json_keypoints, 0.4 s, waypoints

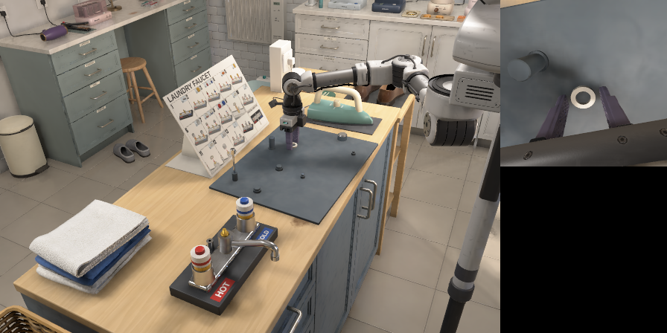R 758 -162 21, -1 0 -100, 6 -100 0, 46. Base. Camera 106 1108 838, 46 -70 -54, -85 -52 -5
{"arm": {"points": [759.0, -162.4, 141.1, 755.8, -129.7, 21.1, 760.0, -195.1, 21.1]}, "base": [0.0, 0.0, 0.000]}

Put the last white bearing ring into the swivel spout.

{"arm": {"points": [759.0, -162.4, 141.1, 757.2, -152.2, 21.1, 758.5, -172.6, 21.1]}, "base": [-0.1, 0.0, 0.000]}
